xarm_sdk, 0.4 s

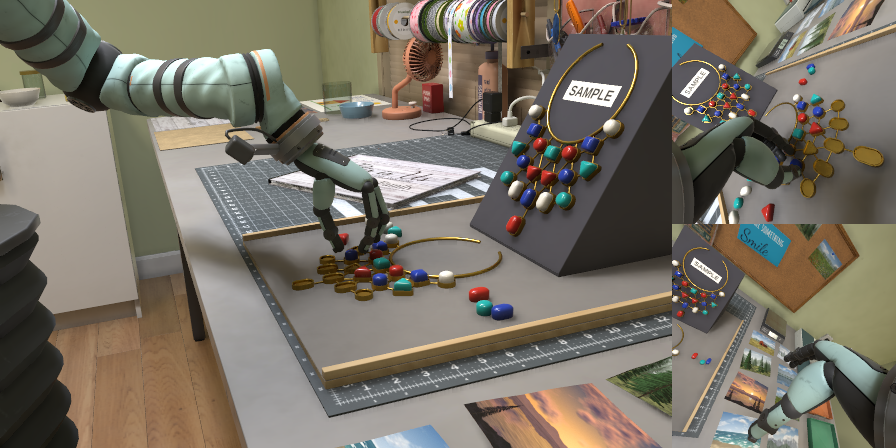R 464 56 325, 0 0 -100, 100 0 0, 81, tips 13 -10 103, 18 89 104, 3 90 105. L 413 324 35, 1 0 -100, -100 4 -1, 16, tips 13 -26 104, 18 -54 105, 3 -55 105. Camera 485 -395 286, -11 95 -30, 99 10 -7
right.set_servo_cartesian([464.0, 55.9, 325.1, -179.8, 0.1, 90.0])
right.set_gripper_position(850)
right.move_thumb(12.6, -10.3, 103.3)
right.move_index(17.8, 89.0, 104.3)
right.move_middle(3.4, 89.6, 105.3)
left.set_servo_cartesian([412.9, 323.9, 34.7, -179.6, 0.0, -92.3])
left.set_gripper_position(170)
left.move_thumb(12.7, -25.7, 104.4)
left.move_index(17.9, -53.9, 105.4)
left.move_middle(3.2, -54.9, 104.9)

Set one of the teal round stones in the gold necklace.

right.set_servo_cartesian([463.8, 55.7, 325.1, -179.8, 0.1, 90.0])
left.set_servo_cartesian([417.1, 342.5, 58.2, -179.6, 0.0, -87.7])
left.set_gripper_position(239)
left.move_thumb(12.8, -21.1, 104.5)
left.move_index(18.0, -56.5, 105.3)
left.move_middle(3.2, -56.0, 105.0)
